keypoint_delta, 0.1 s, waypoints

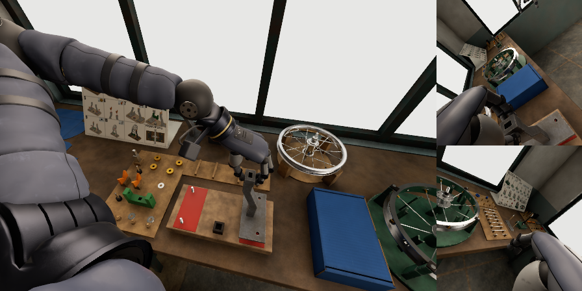R 573 382 -161, 17 98 11, 83 -20 51, 85, tips 15 -3 124, 23 97 125, 6 97 125, -10 40 66, -22 39 59. L 74 374 263, 11 99 -2, -97 11 20, 19, tips 15 -29 124, 23 -63 125, 5 -63 125, -10 -43 56, -22 -42 51. Base. Head 34 45. Camera 628, 0 71 70, 100 0 0

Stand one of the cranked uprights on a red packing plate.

R500500500496501498504499503i500500500m500500500r500500500l500501499 L499501501516499495488501501t502479493i499512496m500511495r500500500l501502501 B500500500
